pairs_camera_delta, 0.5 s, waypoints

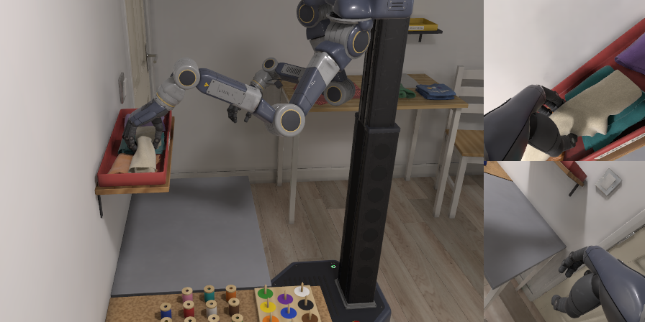R -6 -167 2000, -18 92 35, -85 3 -53, 39, tips 15 20 124, 24 74 125, 6 74 125, -10 41 66, -22 39 59. L -264 -45 1382, -4 90 44, 100 0 10, 36, tips 16 -22 124, 21 -74 125, 4 -72 125, -12 -69 122, -27 -70 110. Base. Camera 942, 0 -90 -44

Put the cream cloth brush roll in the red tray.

R: position x=+1 y=+0 z=+0 grip=+1 thumb thumb_x=+0 thumb_y=+0 thumb_z=+0 index index_x=+0 index_y=-1 index_z=+0 middle middle_x=+0 middle_y=+0 middle_z=+0 ring ring_x=+0 ring_y=+0 ring_z=+0 little little_x=+0 little_y=+0 little_z=+0 | L: position x=+0 y=+1 z=+1 rotation rx=+0.0 ry=+0.0 rz=-0.1 grip=-15 thumb thumb_x=+0 thumb_y=-12 thumb_z=-2 index index_x=+0 index_y=+7 index_z=+0 middle middle_x=+0 middle_y=+2 middle_z=-1 ring ring_x=+0 ring_y=+1 ring_z=+0 little little_x=+0 little_y=+0 little_z=+0 | base forward=+0 left=+1 turn_left=+0.0
